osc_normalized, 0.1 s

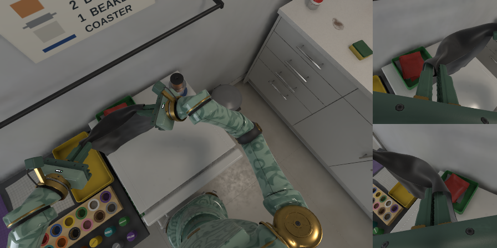R 569 -91 1224, 61 58 -54, 68 -73 -1, 2. L 568 103 1229, 60 -60 -54, -70 -71 1, 8. Base. Camera 307 -72 1795, 25 -18 -95, -58 -82 0

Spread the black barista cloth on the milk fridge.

[0.028, -0.032, -0.068, -0.017, 0.016, 0.001, 1.00, 0.026, -0.035, -0.068, 0.015, 0.010, -0.009, 0.88, 0.000, 0.000, 0.000]
